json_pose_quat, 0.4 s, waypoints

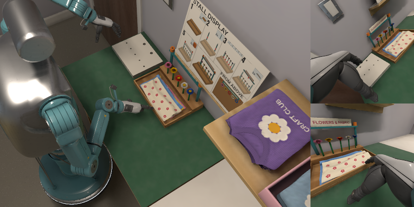R 432 -114 47, 53 39 -75, 59 -81 0, 77, tips 15 -10 124, 18 120 117, 7 44 74. L 448 208 229, -3 -13 -99, -98 22 0, 96, tips 15 12 123, 22 -104 125, 4 -107 125. Base. Camera 61 -820 1399, 28 42 -86, 85 -53 2
{"right": {"position": [0.432, -0.114, 0.047], "rotation": [0.108, -0.891, -0.288, -0.333], "gripper": 0.077, "thumb": [0.015, -0.010, 0.124], "index": [0.018, 0.120, 0.117], "middle": [0.007, 0.044, 0.074]}, "left": {"position": [0.448, 0.208, 0.229], "rotation": [0.053, 0.625, -0.778, 0.044], "gripper": 0.096, "thumb": [0.015, 0.012, 0.123], "index": [0.022, -0.104, 0.125], "middle": [0.004, -0.107, 0.125]}, "base": [0.000, 0.000, 0.000]}

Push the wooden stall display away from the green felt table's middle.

{"right": {"position": [0.417, -0.142, 0.091], "rotation": [0.121, -0.876, -0.301, -0.358], "gripper": 0.073, "thumb": [0.015, -0.013, 0.123], "index": [0.015, 0.106, 0.123]}, "left": {"thumb": [0.016, 0.012, 0.123], "index": [0.022, -0.105, 0.125]}}
